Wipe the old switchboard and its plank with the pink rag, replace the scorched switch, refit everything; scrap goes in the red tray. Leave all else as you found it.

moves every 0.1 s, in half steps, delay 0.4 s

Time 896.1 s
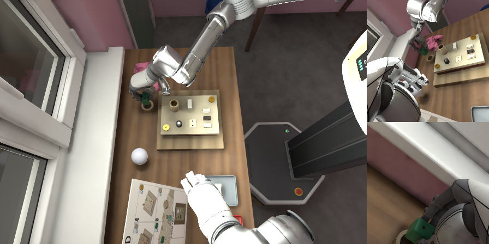C568 R458692354501600500400501499020t516532634i525568635m507569635r489547560e547634417 L513646255500600500550500414104t509510633i525388635m506387635r489387631e589622181

Rt501526490
R501506502501500502500t501526491
R501526504501498502500t501526491
R501540504t501526491
R501538502t501526491
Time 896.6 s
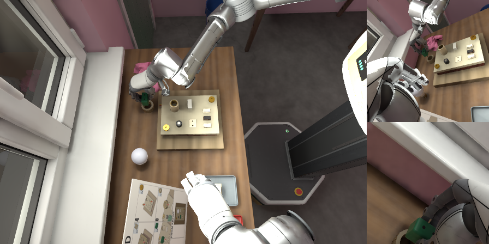C568 R457694354500600500400500499020t516532634i525569635m507569635r489547560e547635416 L513646255500600500550500414104t509510633i525388635m506387635r489387631e589622181

R502528501t501526490
R502520501t501527490
R502512501t500516495i499492498m499492497
R502502501t500503500i500499500m500499500
Rt500499500i500501500m500501500
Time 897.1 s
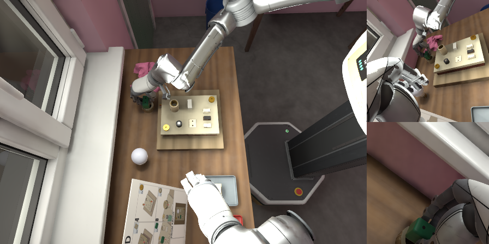C568 R457701354499600501400499498020t516532634i525568635m507569635r489547560e549639414 L513646255500600500550500414104t509510633i525388635m506387635r489387631e589622181

hold
Rt500500499i500501500m500501500
Rt500499500
Rt499496500i500504500m500504500
Rt499492500i500507499m500508499r500498504
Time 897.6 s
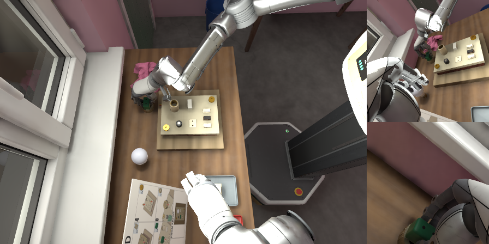C568 R457704354499600500400499498024t515530634i526570636m507570636r489547560e549640413 L513646255500600500550500414104t509510633i525388635m506387635r489387631e589622181

Rt499494500i500507500m500507500r500497507
Rr500497507
Rr500499506
Rr500500504
Rr500500503
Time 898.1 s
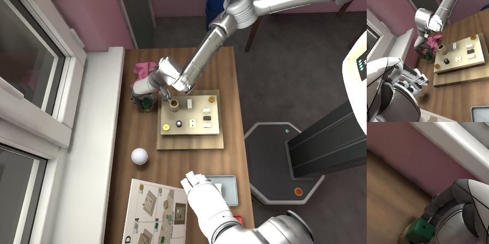C568 R457704354499600500400499498037t514524634i526577635m507577635r489545564e549640413 L513646255500600500550500414104t509510633i525388635m506387635r489387631e589622181

hold
hold
R504454501500496500500t500498500i500503500m500503500e490474515
R509416502500488500500t499494500i500506500m500506500e487454535
R529424500500468500500i500506500m500506500e496454551
R553452497500450500500e510460564
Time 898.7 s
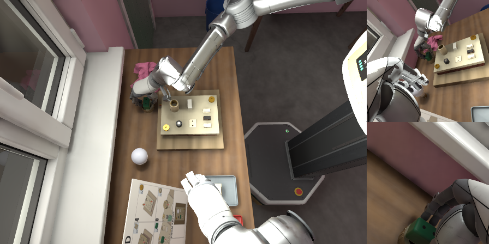C568 R457704354499600500400499498039t514523634i526578636m507578635r489543571e549640413 L513646255500600500550500414104t509510633i525388635m506387635r489387631e589622181

R568466497499436498500
R576470495499430498500
R579472494499428498500
R581472493499426496500
R586470494499426496500
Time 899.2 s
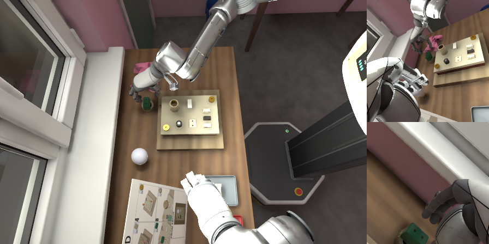C568 R463690353498600501403498476051t513517634i526584636m507584636r489543571e549632424 L513646255500600500550500414104t509510633i525388635m506387635r489387631e589622181

R590470493499426496500
R585472492499426496500
R577480492499428496500
R563506494499434496500
R549528496501444498500
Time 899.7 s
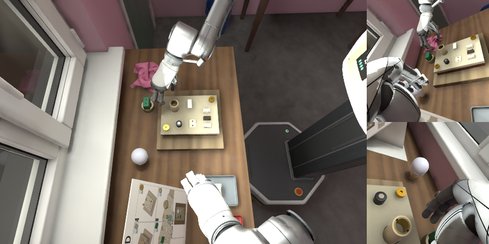C568 R483682351498600501439499421051t513517634i526585636m507585636r489543571e552616440 L513646255500600500550500414104t509510633i525388635m506387635r489387631e589622181

R529524498501466498500
hold
R504500501499498498500
hold
hold
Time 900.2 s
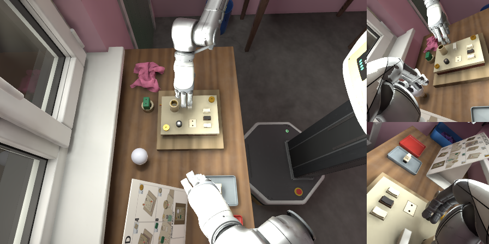C568 R501682349498600500496500400051t513517634i526585636m507585636r489543571e551605442 L513646255500600500550500414104t509510633i525388635m506387635r489387631e589622181

R500536500499500498500
R499568498e494538479
R501564498
R504542501
R504520501
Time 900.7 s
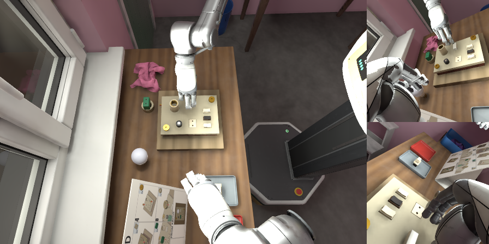C568 R503683349499600500502500400051t513517634i526585636m507585636r489543571e550606441 L513646255500600500550500414104t509510633i525388635m506387635r489387631e589622181

hold
hold
Rt500503500i500498500m500498500
Rt501506500i500494500m500494500
Rt501509501i500491500m500491500
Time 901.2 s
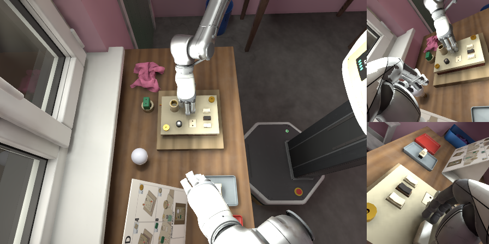C568 R503696349500600500502500400051t513517634i526585636m507585636r489543571e550613438 L513646255500600500550500414104t509510633i525388635m506387635r489387631e589622181

R502500501t502511501i500489500m500489500
Rt502510500i500494500m500494500
Rt500504499i500497499m499497499
Rt501514496i499493498m499494497r500500498
Rt502523493i498488497m499489496r500500497
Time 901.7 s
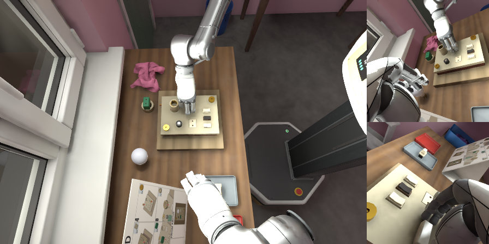C568 R503696349500600500502500400041t514522634i526579636m507580636r489543571e550613438 L513646255500600500550500414104t509510633i525388635m506387635r489387631e589622181

Rt502526492i498487496m500487495r500500497
R502498501t502527492i498485496m500486495r500500497
Rt502526492r500500497
Rt502526493r500500497
Rt502526493r500500497
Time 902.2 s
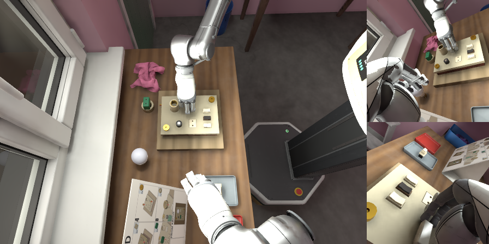C568 R503697349500600500502500400035t514525634i525576636m507577635r489543569e550613438 L513646255500600500550500414104t509510633i525388635m506387635r489387631e589622181

R502496501t502526492r500501497
R502492501t502526492r500501497
R502486501t502526492
R502478501t502526492r500501498
R502468501500500500500t502526492
R502454501t502526492r500501499
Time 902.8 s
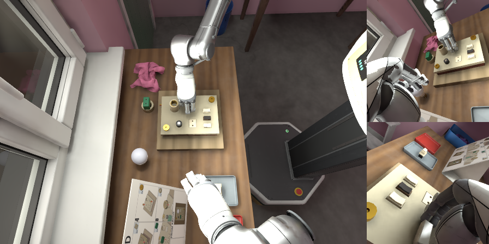C568 R503697349500600500502500400034t514526634i525576635m507576635r489544564e550613438 L513646255500600500550500414104t509510633i525388635m506387635r489387631e589622181

R502452501t502526492r499502499
R502468499t502526493
Rt501526493
R501498502t501526492
Rt501526492
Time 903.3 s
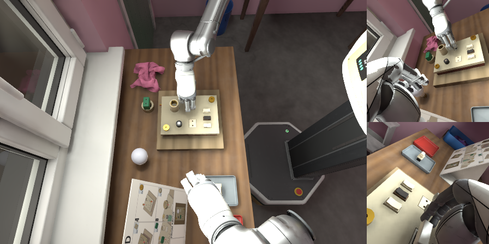C568 R503691349500600500502500400034t514526634i525576635m507576635r489545561e550610439 L513646255500600500550500414104t509510633i525388635m506387635r489387631e589622181

R500498508t501527492m499487496
R493504540t501526492
R485512577t501526492e520496525
R482516595t501526492e525496530
R480516597t501526492e524500526
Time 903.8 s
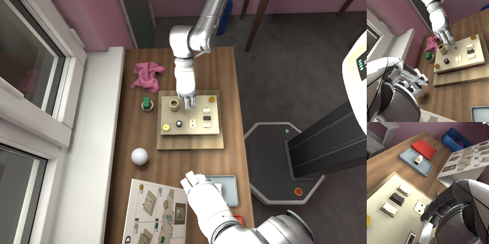C568 R503687349500600500502500400034t514525634i525576635m507576635r488547560e550608440 L513646255500600500550500414104t509510633i525388635m506387635r489387631e589622181

R482514595t501526492i499486497
R482514595t501526492
R480514595t501526492
R481516593t501526492
R481524591t501526492e509514504
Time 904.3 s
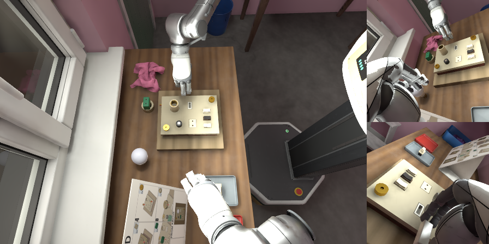C568 R498690368500600500502500400034t514525634i525576635m507576635r488547560e555607447 L513646255500600500550500414104t509510633i525388635m506387635r489387631e589622181

R482536582t501526492e503520495
R490562553502502499500t501526492e493536481
R497578520t501526492e490550472
R502562501t501526492e488540474
R501530498t500520495i498489498m500490497
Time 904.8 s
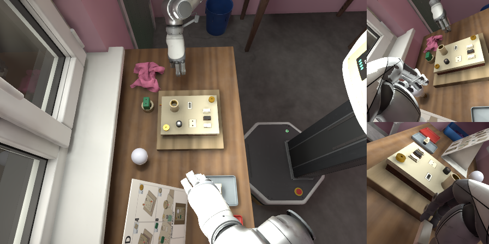C568 R492695393500600499502499400034t514525634i526576636m507576635r488547560e561610452 L513646255500600500550500414104t509510633i525388635m506387635r489387631e589622181

R502508499t500507499i499496499m500497499
Rt500499500i500501500m500501500
hold
Ri500501500m500501500
Rt500500499i500501500m500501500
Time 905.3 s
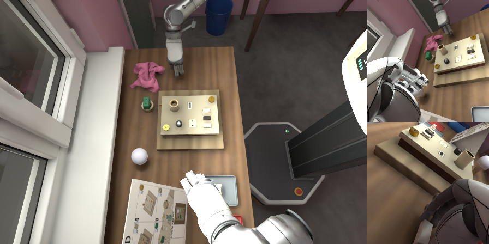C568 R491710400501600500501500400034t514525634i526576636m507576635r488547560e560618448 L513646255500600500550500414104t509510633i525388635m506387635r489387631e589622181

Rt500498500i500503500m500503500
Rt499494500i500507500m500506500r500499503
Rt499492500i500507500m500507500r501497507
Rt499495500m500504500r501497507
Rr501498507
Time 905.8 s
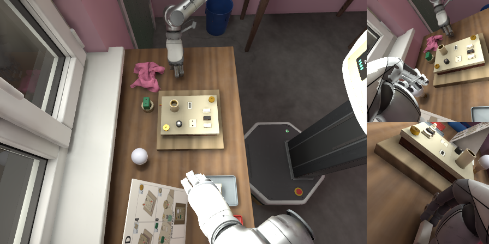C568 R491710400501600500501500400039t514523634i526578636m507578636r488547560e560618448 L513646255500600500550500414104t509510633i525388635m506387635r489387631e589622181

Rr500499505
hold
hold
hold
hold
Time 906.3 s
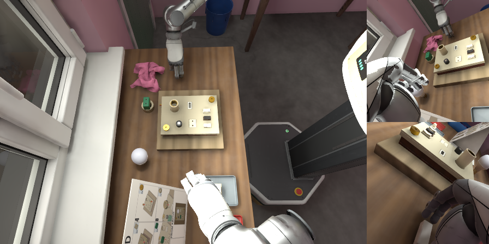C568 R491710400501600500501500400053t513516634i526585636m507585636r489544568e560618448 L513646255500600500550500414104t509510633i525388635m506387635r489387631e589622181

R501496498
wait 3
Lm500501500
Li497500500m499516499r500509501
Li494500500m498543486r499540495
Li493500500m499559462r500566467
Li494500500m501547449r500557446
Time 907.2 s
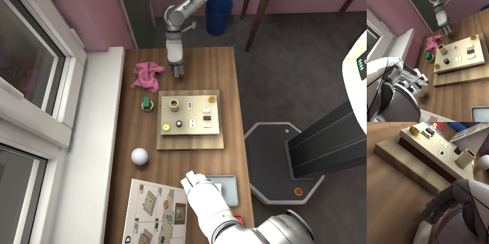C568 R491710400501600500501500400053t513516634i526585636m507585636r489543571e560618448 L513646255500600500550500414104t509510633i525388635m506387635r489387631e589622181

Lm502523460r502529450
Lm501506481r501506473
Lm501501494r501502491
Lm500500498r500500495
hold
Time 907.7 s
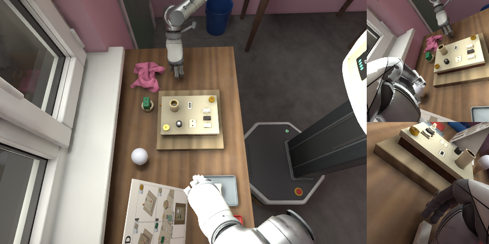C568 R491710400501600500501500400053t513516634i526585636m507585636r489543571e560618448 L513646255500600500550500414075t509510633i517388634m506451592r489456590e589622181

hold
hold
hold
R502452501500504500500t501503500i500496499m500496499 L503528530503490497500t501495501i500508502
R503408495500508500500t501505500i500494499m500494499 L501558562507480496500t501492501i500511502
R502402472500514500500m500495500e508440527 L503570574510476497500t502489501i500513501
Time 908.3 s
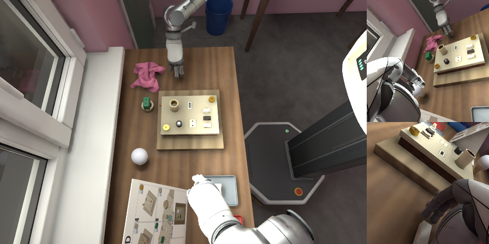C568 R491710400501600500501500400053t513516634i526585636m507585636r489543571e560618448 L513646255500600500550500414074t509510633i516388634m507453580r489457572e589622181

R502420443498522501500t501504500i500496500m500496500e498450513 L505568574510476497500t502489500i500511500
R503442416500526500500t501504500i500496500m500496500e490462501 L502570572510476497500t502491500i500509500
R502460399500530500500m500497500e480474489 L502570572510476497500t502491500i500509500
R502470393498530501500t500499500i500501500m500499500e474482481 L502570572510476497500t502491500i500510500
R504472391498528501500t500506499i499498500m500497499r500500499e472492475 L502570572508476498500t502490500i500509500
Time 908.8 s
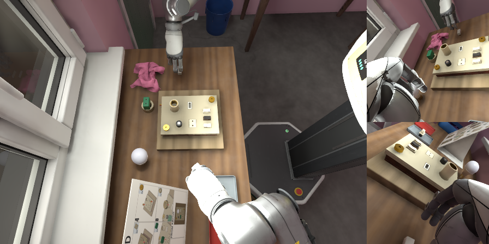C568 R491694396500600500493501400043t514520634i526580635m507580635r489543571e562609453 L513658268503600505562503422058t510500634i516401636m507453580r489457572e588632186

R505474388498526501500t500501500i500500501m500499500r500500501 L503570574508476500500t502490500i500510500
R505474388499528502500t500503500i500499500m500499500 L505570574511476501500t502491500i500510500
R506474390499530502500t501511498i499495499m500495499r500501498 L505570574511478501500t501492500i500511500
R506474390499530502500t500501500i500498500m500499500r500501500 L505572574509476502500t501493500i500511500
R502478393501532502500t500498500i500501500m500502500 L505572574508476500500t501492500i500509499
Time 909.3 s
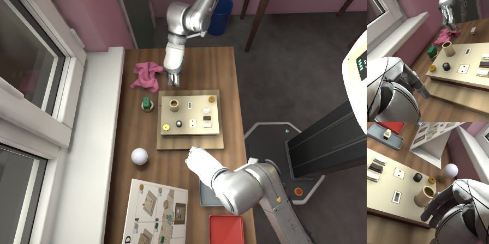C568 R491684368501600501466501406035t514525634i526577635m507575635r489543571e557602450 L513677287504599514578506437036t513486634i516415636m507453580r489457572e588653202

R501486398501534502500t499494501m500504501r500500502 L504564570508478500500t501491500i500507499
R502510414499530502500i500502500 L502540543507486502500t501490500i500505500
R503532432499524502500 L504514515t500496499i501507499r500500499
R504528463 Lt502479493i504525491m500500497r500499497
R502510487501504502500 L502498501t500499500i500501500m500500501r501500500
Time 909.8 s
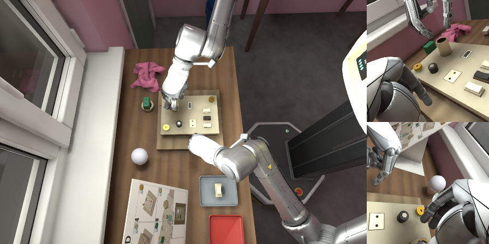C568 R492678337501600500438501421033t515527634i526576635m507575635r489544571e547614434 L513697309501597525590510458014t515472634i517431635m507453580r489457572e598675228

Lt500500501i499494502m500500501r500500501
Lt499503501i499494502m500500501
Lt502480492i504519491m500500497r500500498
Lt500500501i500497501m500500499r500500501
Lm500500501r500500501
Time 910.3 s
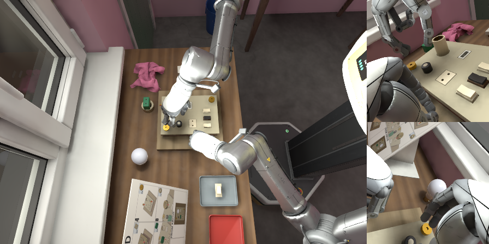C568 R492682327500600500430500429034t515526634i526576635m507576635r489544572e546623426 L513699311500597526591511460000t517461632i518443633m507453580r489457570e600676231

Li496489503m500500502r500500501
L502498499i497496501
Li499499500
Lt500501500i499500500
hold
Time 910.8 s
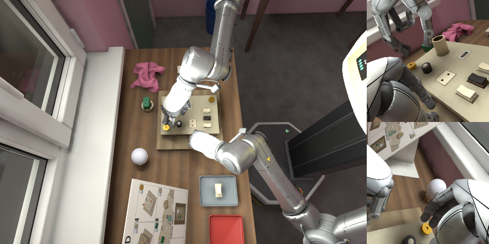C568 R492683327500600500430500429034t515526634i526576635m507576635r489544572e546623426 L513699311500597526591511460001t517462634i518437636m507453580r489457572e600676231

R502520501 L504506499
R502556501 L504522499
R504570501 L502530499
R502556501e507526488 L502530499
R502532501e502512491 L502524499
Re501506496 L502518499
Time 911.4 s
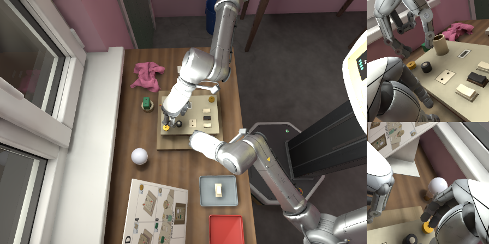C568 R492686328500600500430500429034t515526634i526576635m507576635r489544572e546624426 L513700311499597526591511460004t516464634i517435636m507453580r489457571e600676231

R502502501 L504514499
L502514499499500498500
hold
hold
Rt500503500i500497500m500497500 Lt500503501
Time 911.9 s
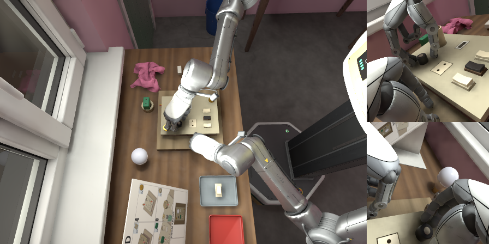C568 R492696328500600500430500429034t515526634i526576635m507576635r489544572e549631424 L514706311499597526591511460003t516463634i517435636m507453580r489457571e602677231

Rt501506500i500494500m500493500
Rt501509500i500491500m500490500
R500500500t502510500i500489500m500489500
Rt501509500i500493500m500495500 Lt499504501
Rt500502499i499498499m500498499r500500499
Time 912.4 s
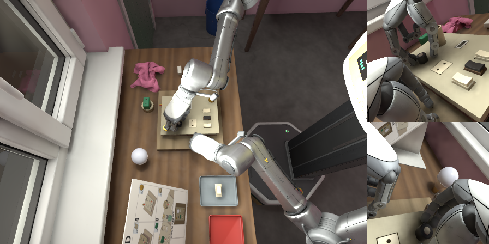C568 R492697328500600500430500429032t515527634i526575635m507575635r489544572e549631424 L514706311500597526591510460003t516463634i517435636m507453580r489457571e602677231

Rt501515495i498494497m499493496r500500497
Rt503526489i498488495m499487493 Lt499504502
Rt503529488i498485495m499485493r500500497
Rt503529488i498484494m500484493r500500497 Lt499505502
Rt503528488r500500497
Rt503528488r500500497
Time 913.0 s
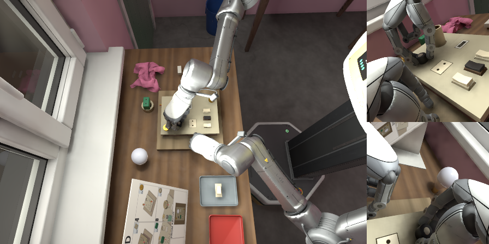C568 R492697328500600500430500429017t516534634i525568635m507567635r489544571e549631424 L514706311500597526591510460003t516463634i517435636m507453580r489457571e602677231

Rt502525490i497486495m499486494r500500497
R502496499t503528488i497484495m498485493r500501497
R502490499t503528488r500501497
R502486499t503528488r500501497 Lt499506501
R501482498t503528488
